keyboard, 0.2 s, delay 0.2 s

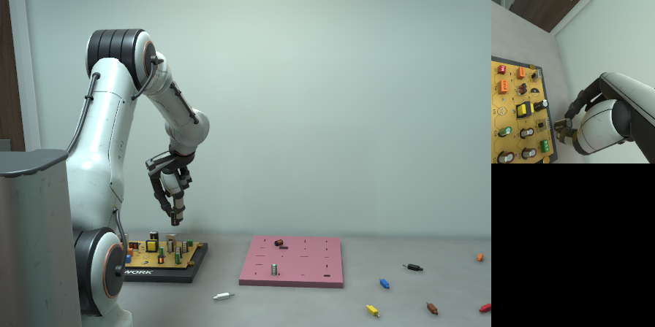R -195 470 1494, 19 96 19, -64 -3 77, 4, tips 31 47 177, 30 88 179, 8 57 91, -14 53 84, -30 53 77. Base. Camera 593, -1 23 97, 100 3 0

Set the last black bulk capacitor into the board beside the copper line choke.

> a34 f10 w1 x4
